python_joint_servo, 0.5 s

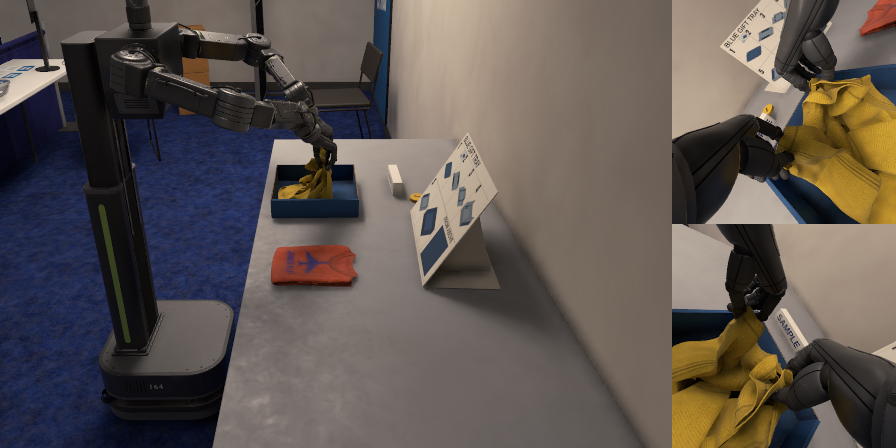R joints 79 28 -101 91 49 -47 53, 575 -37 127, 0 -1 -100, 89 46 0, 1, tips 14 29 105, 18 43 106, 4 43 106, -11 39 102, -23 39 92. L joints 81 35 -104 95 50 -45 53, 566 76 128, -1 1 -100, -89 45 1, 0, tips 18 -45 101, 24 -50 105, 4 -30 101, -10 -38 102, -23 -40 92. Torso joints 795. Base. Camera 572 -1737 808, 2 89 -46, 100 -2 1
right.servo_j([1.373, 0.495, -1.770, 1.581, 0.858, -0.820, 0.924])
right.gripper.move(0.001)
right.move_thumb(0.014, 0.029, 0.105)
right.move_index(0.018, 0.043, 0.106)
right.move_middle(0.004, 0.043, 0.106)
right.move_ring(-0.011, 0.039, 0.102)
right.move_little(-0.023, 0.039, 0.092)
left.servo_j([1.407, 0.605, -1.819, 1.662, 0.868, -0.785, 0.929])
left.gripper.move(0.000)
left.move_thumb(0.018, -0.045, 0.101)
left.move_index(0.024, -0.050, 0.105)
left.move_middle(0.004, -0.030, 0.101)
left.move_ring(-0.010, -0.038, 0.102)
left.move_little(-0.023, -0.040, 0.092)
torso.move(0.795)
base.move(0.000, 0.000, 0.000)

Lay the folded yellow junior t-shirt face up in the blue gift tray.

right.servo_j([1.331, 0.414, -1.784, 1.375, 0.954, -0.747, 0.790])
right.gripper.move(0.000)
right.move_thumb(0.018, 0.069, 0.080)
right.move_index(0.015, 0.018, 0.092)
right.move_middle(0.005, 0.029, 0.098)
right.move_ring(-0.011, 0.038, 0.102)
left.servo_j([1.363, 0.510, -1.831, 1.461, 0.959, -0.717, 0.815])
left.move_thumb(0.018, -0.071, 0.082)
left.move_index(0.017, -0.031, 0.097)
left.move_middle(0.005, -0.027, 0.099)
left.move_little(-0.023, -0.041, 0.092)
